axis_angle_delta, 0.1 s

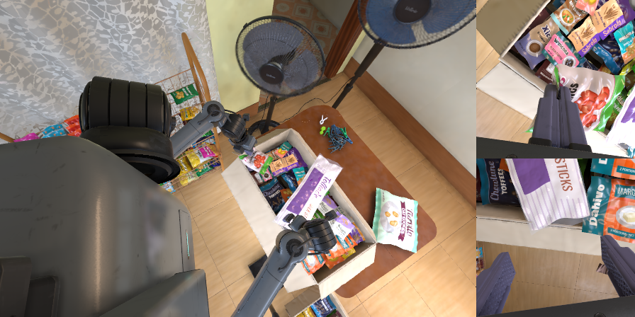R 384 54 330, 2 11 -99, 58 -81 -8, 94. L 276 392 302, 31 -8 -95, 75 -59 29, 2. Base. Camera 169 55 1118, 6 36 -93, 99 -17 0

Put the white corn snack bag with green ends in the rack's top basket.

right position: 0.0 0.0 0.0
left position: -4.0 3.1 1.2; rotation: 0.12 0.04 0.99 9.1; gripper: 0.3
base: 0.0 0.0 0.0
